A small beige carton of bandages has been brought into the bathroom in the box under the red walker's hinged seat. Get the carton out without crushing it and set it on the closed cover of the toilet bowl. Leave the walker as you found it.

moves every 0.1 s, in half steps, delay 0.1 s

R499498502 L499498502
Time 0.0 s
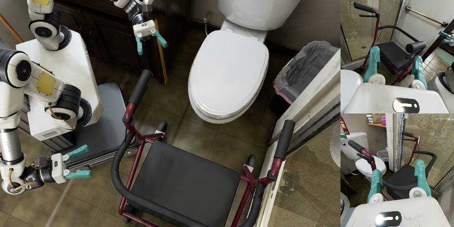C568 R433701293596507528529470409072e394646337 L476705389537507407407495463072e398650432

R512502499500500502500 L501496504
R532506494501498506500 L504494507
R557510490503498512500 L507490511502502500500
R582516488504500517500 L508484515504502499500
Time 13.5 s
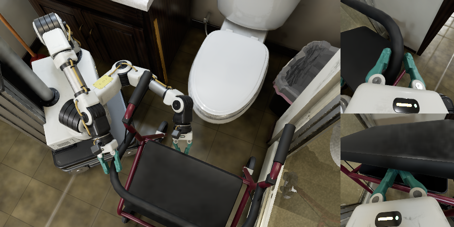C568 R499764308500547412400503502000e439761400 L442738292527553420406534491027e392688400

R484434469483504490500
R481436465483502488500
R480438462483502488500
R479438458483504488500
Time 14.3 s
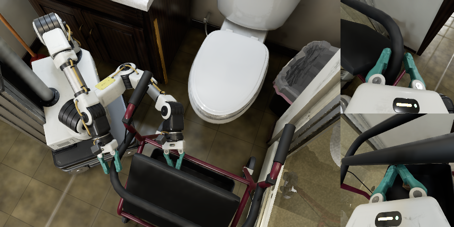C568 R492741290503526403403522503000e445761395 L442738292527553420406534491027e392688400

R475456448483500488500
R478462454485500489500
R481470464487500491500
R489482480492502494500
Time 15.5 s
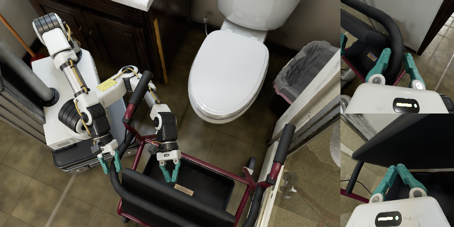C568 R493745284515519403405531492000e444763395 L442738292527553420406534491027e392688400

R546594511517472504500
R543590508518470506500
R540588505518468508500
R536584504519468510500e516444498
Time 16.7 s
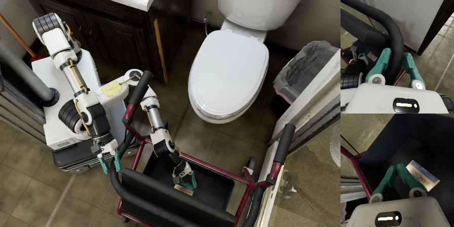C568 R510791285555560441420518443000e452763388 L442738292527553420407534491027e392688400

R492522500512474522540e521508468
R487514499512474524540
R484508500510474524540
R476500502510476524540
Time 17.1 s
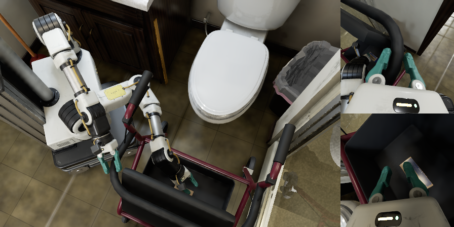C568 R508795285553573457430510430044e456763381 L442738292527553420407534491027e392688400

R471492501510478524528
R465484500509478527500
R461478501509478527500
R464476503508482523500
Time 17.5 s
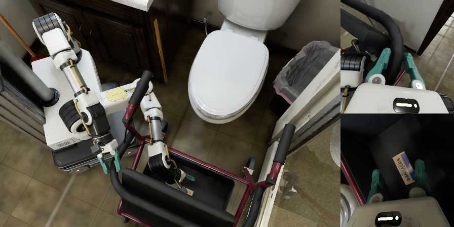C568 R501792285544585471441502419072e460759376 L442738292527553420407534491027e392688400

R470478503506486517500
R484488502502492510500
R494494499
hold
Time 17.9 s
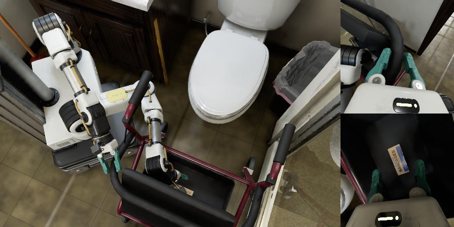C568 R497790285538589476447500415072e462757374 L442738292527553420407534491027e392688400

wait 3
R500500500
R502500500
hold
hold
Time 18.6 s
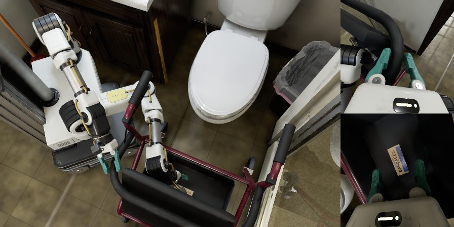C568 R497790285538589476447500415072e462757374 L442738292527553420407534492027e392688400

hold
R502508500500494500500
R505520497500488498500
R507530494500486498500e503518485
R507534494500488498500
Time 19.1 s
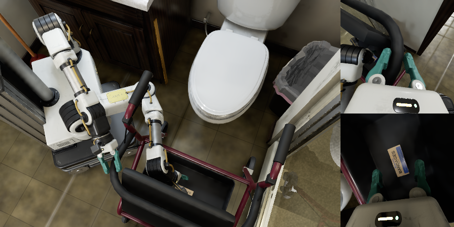C568 R498793284540589478452500412072e462759372 L442738292527553420407534491027e392688400

R505534495500490498500
R505532497500492498500
R505532497
R503534497498498500500
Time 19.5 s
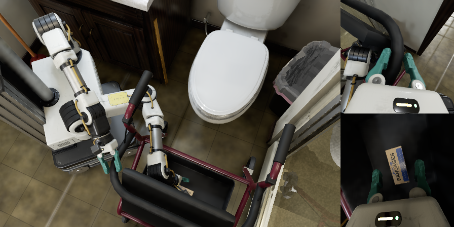C568 R499801283542588481458500409072e462762370 L442738292527553420407534491027e392688400

R502532500
R502528500500498498500
R500516500
R500504500500500500500
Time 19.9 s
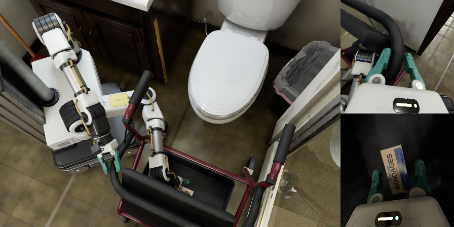C568 R500808283543588481459500409072e462765370 L442738292527553420407534492027e392688400

hold
R498496500500500500462
hold
hold
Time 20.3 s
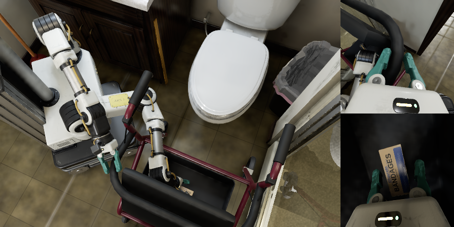C568 R500808283543588481459500409072e462765370 L442738292527553420407535492027e392688400

R500498500
hold
hold
R498498500500500500497
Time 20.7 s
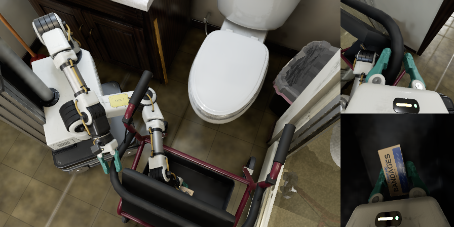C568 R500808283543588481459500409035e462764370 L442738292527553420407535492027e392688400

hold
R500494502
R503476503500500500496
R506454507498500499508
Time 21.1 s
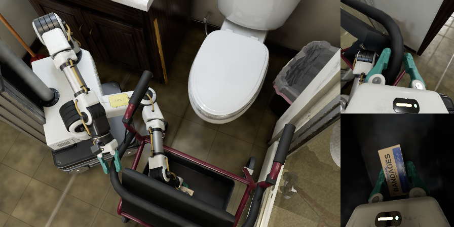C568 R501805283543588481459500409034e462764370 L442738292527553420407535492027e392688400

R510428514e501478512
R517408520498502499500e501470514
R523402525496502499500e500468516
R526408529e499468515
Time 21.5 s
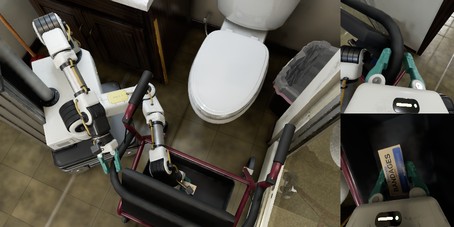C568 R504788287543587478458498409034e462758373 L442738292527553420407535492027e392688400

R523428525496500501500
R517448519
R507472511
R503490503500500498500
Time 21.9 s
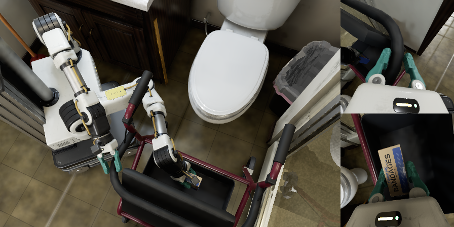C568 R507777291543587477458496409034e462753375 L442738292527553420407535492027e392688400

R500498500
hold
R499496502
R507482513
R517464527
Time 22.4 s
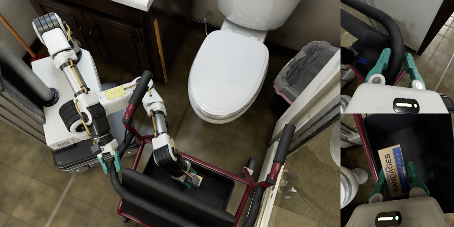C568 R508777291543587476458496409034e462753376 L442738292527553420407535492027e392688400

R536454547500504500500
R554452561500506500500
R567456570502508500500e490490519
R571466573501508498500
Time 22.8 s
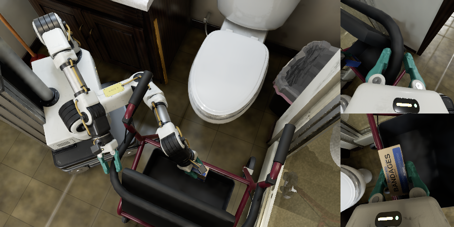C568 R519766304542587475454497411034e460749380 L442738292527553420407535492027e392688400

R574476575501508498500
R573482579501506498500
R572486583501506498500
R568490586501506498500
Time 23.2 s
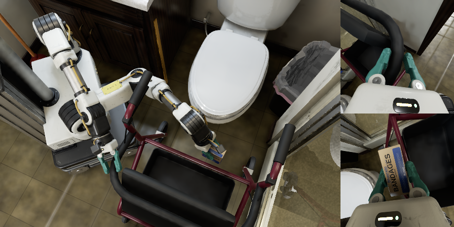C568 R533763319541587474450498414034e458747382 L442738292527553420407535492027e392688400

R561496590e502498500
R554498594502500500500
R547500602
R536500605502496500500
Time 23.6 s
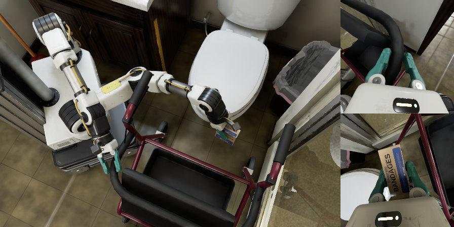C568 R546763338540588473447498415034e458746383 L442738292527553420407535492027e392688400

R525502609502494500500
R516504609504490499500
R507508612502488500500
R500512611502488500500
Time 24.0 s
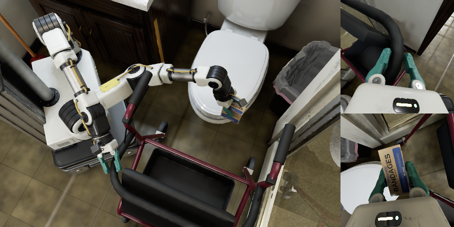C568 R551764362542588476452499412034e456744386 L442738292527553420407535492027e392688400

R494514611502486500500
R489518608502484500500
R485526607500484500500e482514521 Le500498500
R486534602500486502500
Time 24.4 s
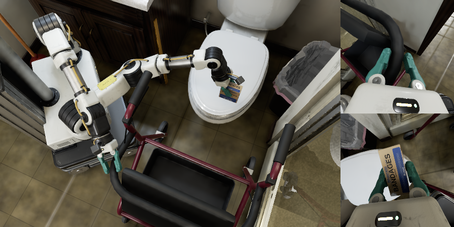C568 R550768385544588481461500408034e451746391 L442738292527553420407535492027e392688400

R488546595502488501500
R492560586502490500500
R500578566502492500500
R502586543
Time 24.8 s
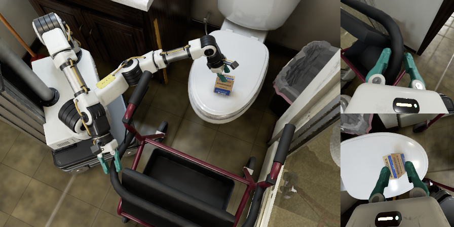C568 R548779405545588485469500405032e450750392 L442738292527553420407535492027e392688399

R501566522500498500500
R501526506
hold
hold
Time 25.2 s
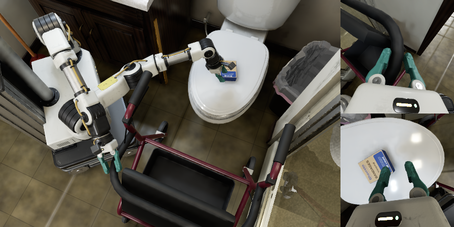C568 R548791409545588486470499405032e451752391 L442738292527553420407535492027e392688400

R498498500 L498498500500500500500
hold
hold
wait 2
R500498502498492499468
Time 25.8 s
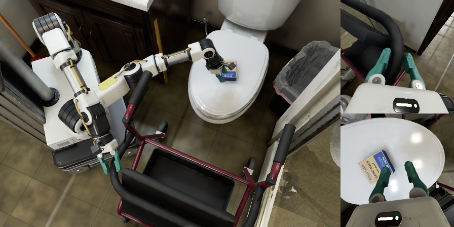C568 R548791409545588486470500405032e451753391 L442738292527553420407534492027e392688400

R503498503496480499500
R505498505491466498500
R508498506489456497500
R508500508488448495500
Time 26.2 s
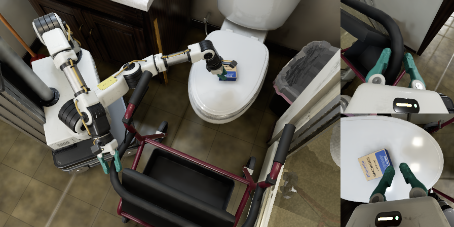C568 R550791410548587492493494400000e449754393 L442738292527553420406534492027e392688399

R510500508488442493500
R511500510488442493500
R511500510488442493500
R509502510487440491500
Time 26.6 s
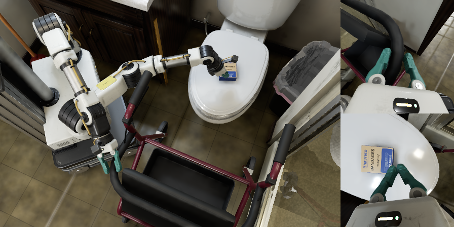C568 R552791412553584506535485407000e448755394 L442738292527553420406534492027e392688400

R508502508487440489500
R509502510489440488500e506512490
R511502510489440488500
R511506510490440486500
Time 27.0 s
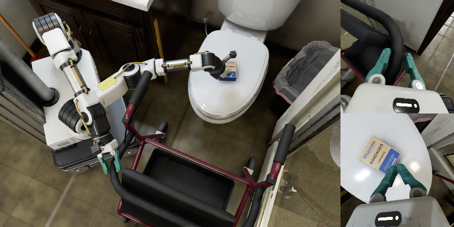C568 R555792414553581523569473433000e449757392 L442738292527553420406534492027e392688400

R509506510490442486500
R508508508492442485500
R506510509492442485500
R506514509494448485500
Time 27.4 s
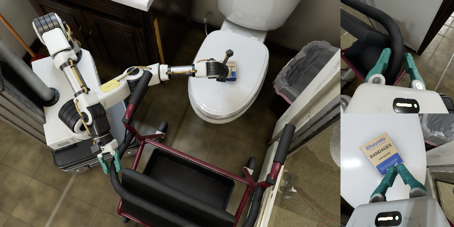C568 R557795416548578540587462469000e454757387 L442738292527553420406534492027e392688400

R504516507495456487500
R501518506498468490500
R501518504499480494500
hold
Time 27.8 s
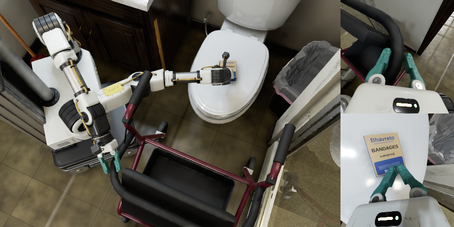C568 R558799417543576550589455493000e458757381 L442738292527553420406534492027e392688400

R498502500500498500500
R498498500
hold
R498498500
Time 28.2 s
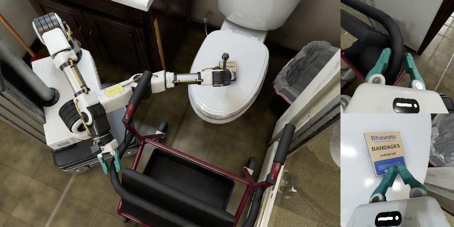C568 R558800417542576550589455494000e458757381 L442738292527553420406534492027e392688400

R496500501
R497502503
R497504503
R496504501
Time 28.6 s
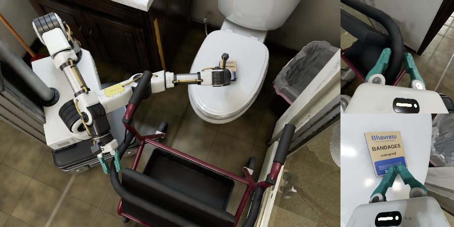C568 R558801418542576550589455494000e458758381 L442738292527553420406534492027e392688400

R498502500
R498502500
hold
R498502500
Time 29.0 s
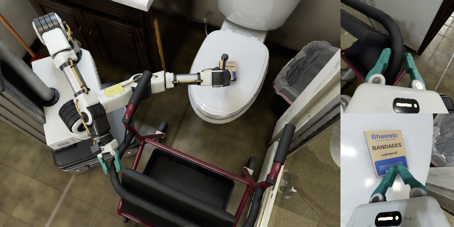C568 R557801417542576550589455494000e458758381 L442738292527553420406534492027e392688400

hold
R498498500
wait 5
R500500498
R499500496
R498502492
R498502490
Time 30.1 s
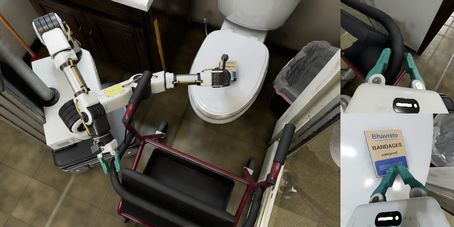C568 R557802417542576550589455493000e458758381 L442738292527553420406534492027e392688400

R497502486
R497504486
R498504490
hold
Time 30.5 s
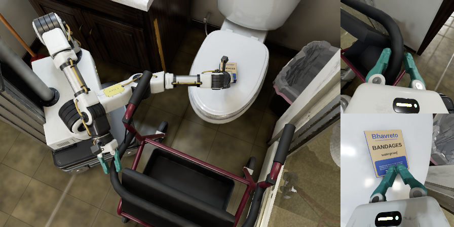C568 R557802414542576550589455493000e457759382 L442738292527553420406534492027e392688400

hold
hold
R498498500
R498492500
R500492498
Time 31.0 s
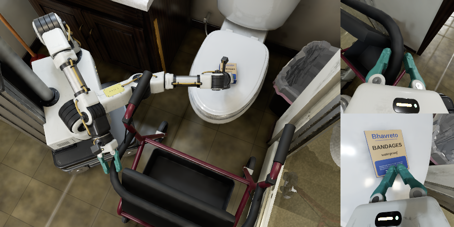C568 R557801414542576550589455494000e457759382 L442738292527553420406534492027e392688400

R499496496
R499504496
R497510497
R498508492
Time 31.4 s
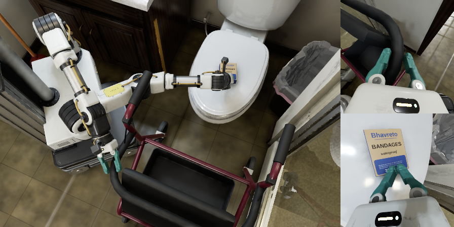C568 R557802413542576550589455494000e457759382 L442738292527553420406534492027e392688400

R497508488
R497508488
R498508490
hold
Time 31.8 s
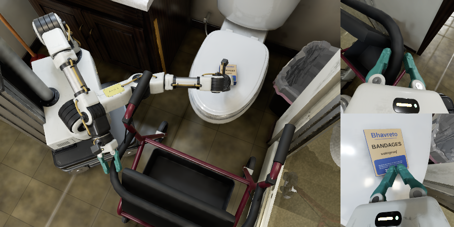C568 R557802411542575550589455493000e457760382 L442738292527553420406534492027e392688400

hold
hold
R493504498
R489502497
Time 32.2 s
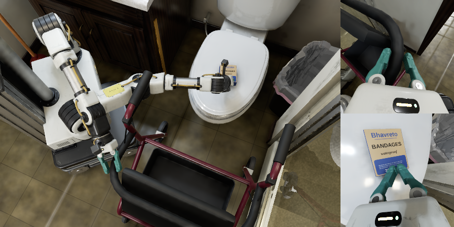C568 R557802410542575550589455493000e456760383 L442738292527553420406534492027e392688400

R480502495
R472502488
R461502485
R455502482
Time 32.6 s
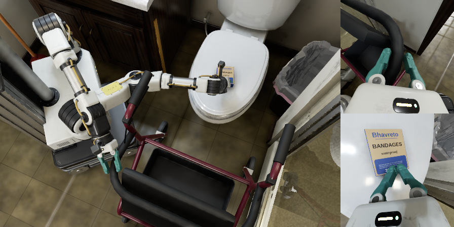C568 R551802408542575550589455493000e451762389 L442738292527553420406534492027e392688400

R450504481
R447504478
R445504478
R446504480
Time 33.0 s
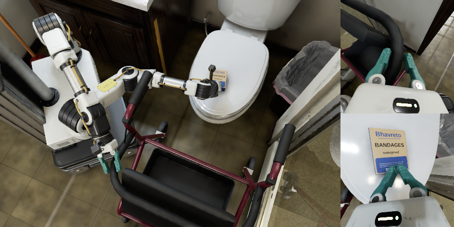C568 R540802403543575550589454493000e442766396 L442738292527553420406534492027e392688399

R450504479e465522517
R454504480
R461504485
R470504489e482498513
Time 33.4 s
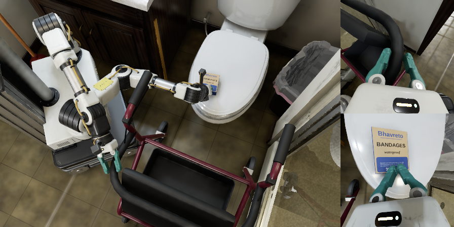C568 R531802399543575550589454493000e435770400 L442738292527553420406534492027e392688400

R482504494
hold
hold
hold
R500498502
